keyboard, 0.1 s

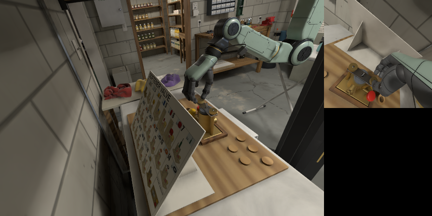R 116 312 530, 2 100 0, -95 2 -32, 21, tips 23 42 146, 31 82 150, 8 83 150, -13 48 79. Base. Camera 476, -7 55 83, 99 13 0

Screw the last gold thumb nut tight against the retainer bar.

> x17 thumb -1 -1 0 B 0 0 -0.1
